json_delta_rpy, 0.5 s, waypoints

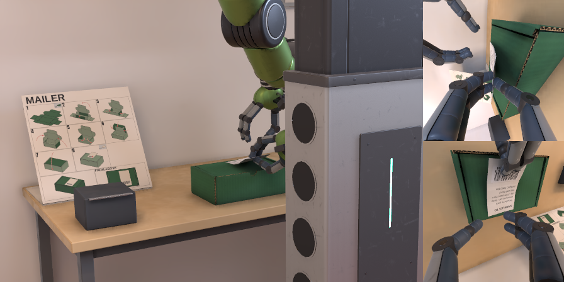R 577 -189 132, 9 38 -92, -6 93 37, 36, tips 0 -27 145, 12 25 146, -12 26 146. L 486 -145 103, 90 28 -35, -36 0 -93, 0, tips 0 6 144, 12 -7 146, -12 -5 147. Base. Camera -983 707 492, 88 -43 -20, -45 -89 -3

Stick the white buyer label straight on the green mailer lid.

{"right": {"position": {"x": 0.1, "y": 0.1, "z": 0.1}, "index": {"index_x": 0.0, "index_y": -0.1, "index_z": -0.7}, "middle": {"middle_x": 0.0, "middle_y": -0.6, "middle_z": -0.2}}, "left": {"position": {"x": 0.2, "y": 0.9, "z": -0.6}, "rotation": {"roll": -0.1, "pitch": 0.2, "yaw": 0.0}, "thumb": {"thumb_x": 0.0, "thumb_y": -12.0, "thumb_z": -6.0}, "index": {"index_x": 0.0, "index_y": 11.5, "index_z": -5.5}, "middle": {"middle_x": 0.0, "middle_y": 13.9, "middle_z": -7.0}}}
